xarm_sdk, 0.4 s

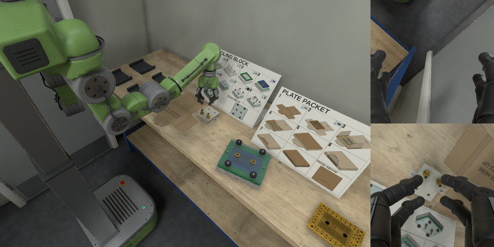R 577 -240 149, -1 0 -100, -56 83 0, 24, tips 19 -20 147, 18 20 147, -18 20 147, -18 -20 147. L 134 489 -9, 0 0 -100, -70 71 0, 126, tips 18 74 147, 18 -74 147, -18 -74 147, -18 74 147. Base. Camera -91 -759 832, 50 50 -71, 71 -70 0
right.set_servo_cartesian([576.6, -240.0, 148.9, 179.8, -0.4, -146.0])
right.set_gripper_position(163)
right.move_thumb(18.5, -20.3, 146.7)
right.move_index(18.4, 19.9, 146.5)
right.move_middle(-18.4, 19.6, 146.5)
right.move_ring(-18.4, -20.2, 147.2)
left.set_servo_cartesian([133.7, 489.2, -8.9, 180.0, -0.2, -135.2])
left.set_gripper_position(850)
left.move_thumb(18.4, 74.0, 146.6)
left.move_index(18.4, -74.1, 146.5)
left.move_middle(-18.4, -74.1, 146.5)
left.move_ring(-18.4, 74.1, 146.5)
base.move(0.0, 0.0, 0.0)

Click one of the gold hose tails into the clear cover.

right.set_servo_cartesian([608.7, -191.9, 135.7, 180.1, -0.1, -141.1])
right.set_gripper_position(165)
right.move_thumb(18.6, -21.0, 146.8)
right.move_index(18.4, 19.5, 146.0)
right.move_middle(-18.4, 19.6, 146.3)
right.move_ring(-18.4, -20.4, 147.2)
left.set_servo_cartesian([133.6, 489.3, -9.3, 180.0, -0.1, -135.2])
